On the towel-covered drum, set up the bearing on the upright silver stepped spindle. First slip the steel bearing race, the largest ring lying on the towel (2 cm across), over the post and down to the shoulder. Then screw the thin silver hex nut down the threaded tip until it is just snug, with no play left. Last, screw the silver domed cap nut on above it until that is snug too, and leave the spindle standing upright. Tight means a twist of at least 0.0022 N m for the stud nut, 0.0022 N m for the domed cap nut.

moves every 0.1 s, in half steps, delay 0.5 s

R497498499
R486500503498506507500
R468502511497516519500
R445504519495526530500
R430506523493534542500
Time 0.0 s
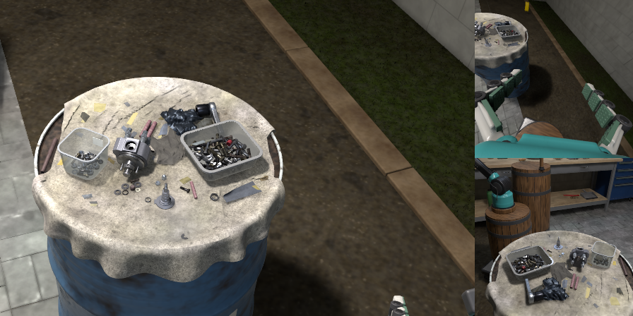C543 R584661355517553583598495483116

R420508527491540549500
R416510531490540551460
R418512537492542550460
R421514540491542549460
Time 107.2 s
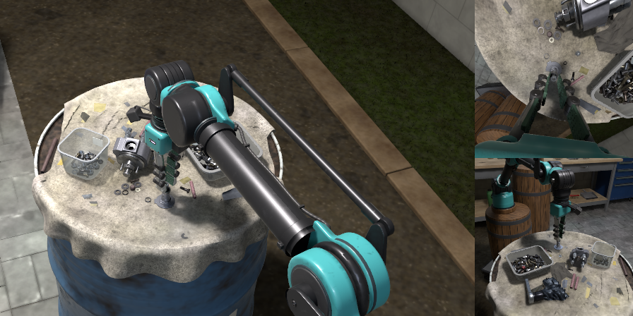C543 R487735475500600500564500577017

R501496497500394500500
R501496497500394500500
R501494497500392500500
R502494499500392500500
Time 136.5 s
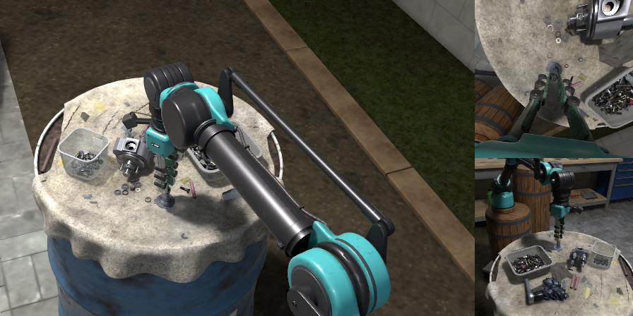C543 R487735475500600500538500593017

R501496497500398500500
R501494497500400500500
R501494497500400500500
R501496497500398500500
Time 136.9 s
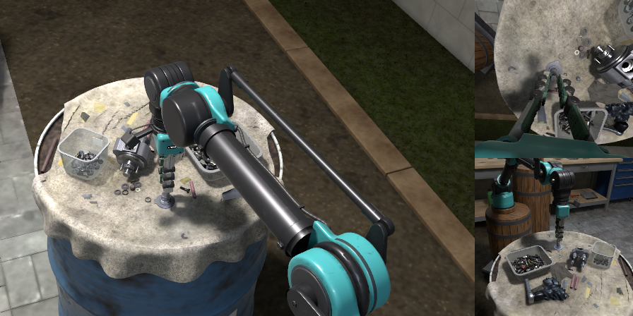C543 R487735475500600500464500593017

R502498499500398500500
R502496499500398500500
R501496497500398500500
R501496497502400499500
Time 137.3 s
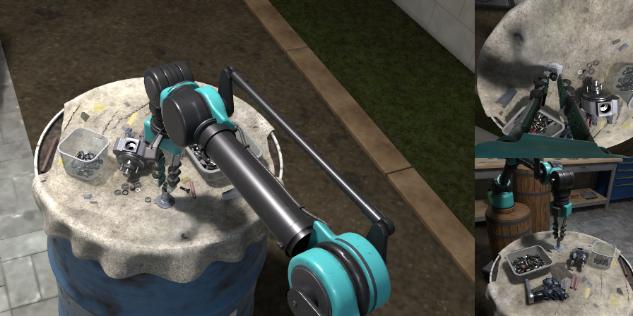C543 R487735475500600500410500543017

R501496497502400499500
R501496497500398500500
R501496497500398500500
R501496497500400500500
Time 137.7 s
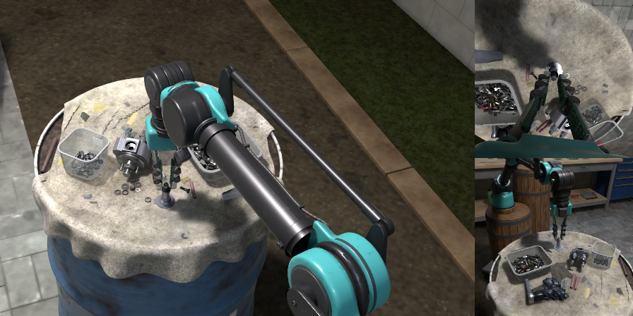C543 R487735475500600500405500468017

R501496497500400500500
R501496497500406500500
R501496497500440500500
hold
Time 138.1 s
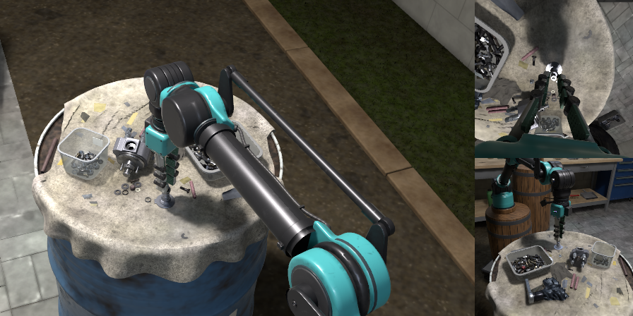C543 R487735475500600500454500411017

hold
hold
R502496499500500500491
hold
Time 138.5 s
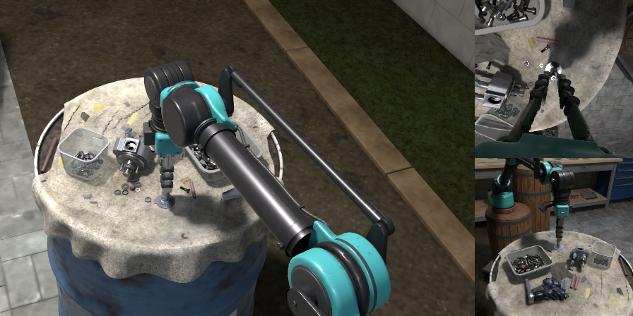C543 R487735475500600500525500403017

hold
hold
hold
hold
hold
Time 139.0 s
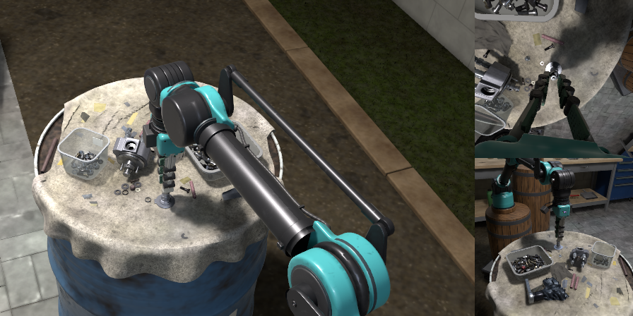C543 R487735475500600500534500406017

hold
R501498497501522502500
R501498497501564502500
R501498497500592500500
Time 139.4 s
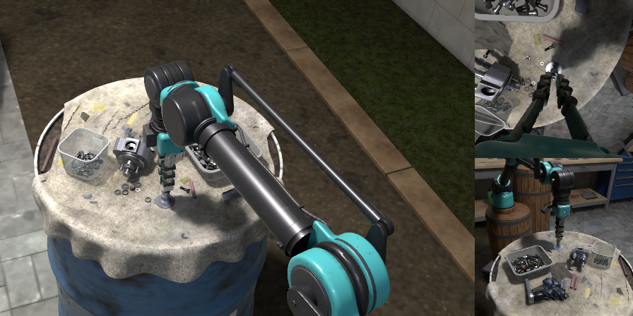C543 R487735475500600500534500406010

R501500497500600500500
R501500497500600500500
R501498497500602500500
R501498497500602500500
R501498497500600500500
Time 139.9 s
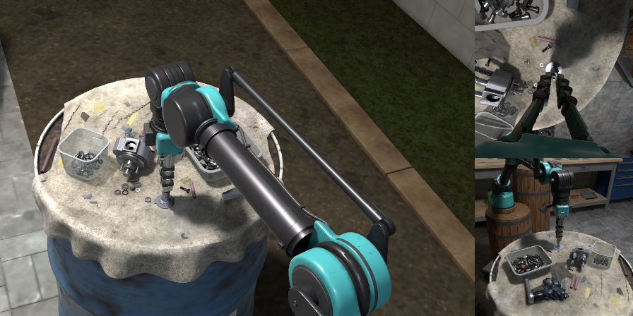C543 R487735475499600500513500401010

R501498497500600500500
R501498497500602500500
R501498497500602500500
R501498497501602502500
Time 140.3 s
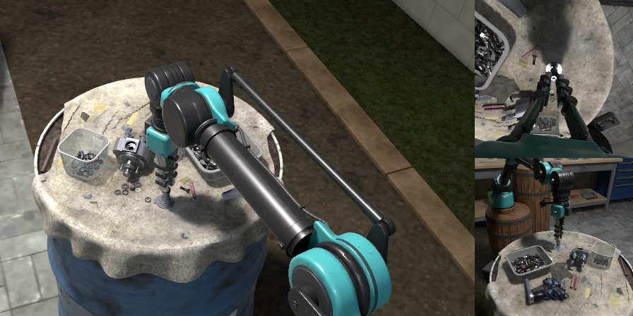C543 R487735475500600500441500419010

R501498497501600502500
R502498499500600500500
R502498499500602500500
R501498497500602500500
